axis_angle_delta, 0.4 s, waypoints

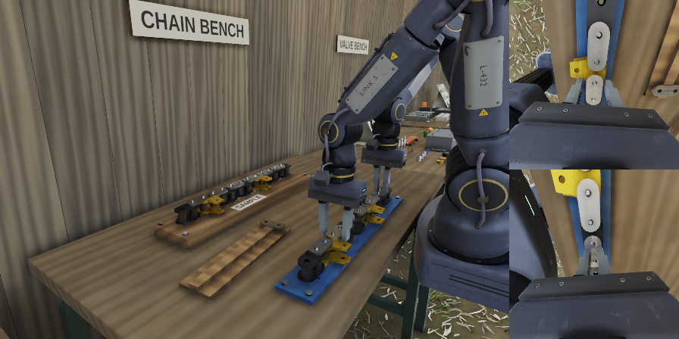R 299 -30 67, 0 0 -100, 100 1 0, 13. L 297 289 62, 0 1 -100, 100 -2 0, 40. Base. Camera 33 902 397, 59 -76 -28, -79 -61 -2

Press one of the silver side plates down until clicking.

right position: 0.0 0.0 0.7; rotation: -0.62 0.79 0.03 0.5
left position: 0.2 0.1 0.1
base: 0.0 0.0 0.0
